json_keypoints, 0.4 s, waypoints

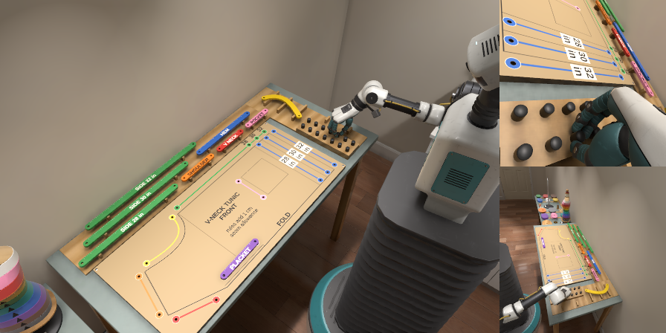R 413 -344 27, 3 3 -100, 76 65 4, 9, tips 15 35 124, 24 58 125, 6 58 125, -10 40 60, -21 40 55. Base. Camera 95 940 1248, 33 -58 -75, -87 -50 0
{"arm": {"points": [410.0, -347.1, 147.0, 402.3, -353.2, 26.5, 424.1, -334.6, 27.6], "thumb": [15.0, 34.6, 123.9], "index": [23.8, 58.2, 125.2], "middle": [6.3, 58.3, 124.6], "ring": [-9.7, 39.9, 60.4], "little": [-20.7, 39.6, 54.5]}, "base": [0.0, 0.0, 0.000]}

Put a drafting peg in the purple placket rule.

{"arm": {"points": [407.9, -337.5, 192.6, 403.5, -340.9, 72.3, 418.8, -328.1, 73.1], "thumb": [16.0, 41.4, 121.9], "index": [22.8, 53.5, 123.5], "middle": [6.2, 55.8, 123.7], "ring": [-9.7, 40.9, 57.4], "little": [-20.7, 39.6, 52.5]}, "base": [0.0, -0.3, 0.000]}
